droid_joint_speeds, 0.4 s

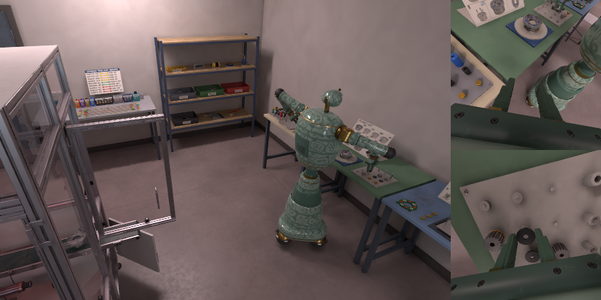R joints 74 51 -101 105 -133 81 -54, 409 -258 899, 0 0 -100, 100 -2 0, 32. L joints 47 128 -93 115 -28 65 -144, 184 463 1078, 38 -66 -65, -86 -51 0, 40. Torso joints 420. Base. Camera -1528 -1557 2198, 35 80 -49, 92 -40 0

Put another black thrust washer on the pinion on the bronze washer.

[0.01, 0.23, -0.04, 0.52, -0.20, 0.11, 0.27, 0.74, 0.00, 0.00, 0.00, 0.00, 0.00, 0.00, 0.00, 0.64, 0.000, 0.000, 0.000, 0.000]
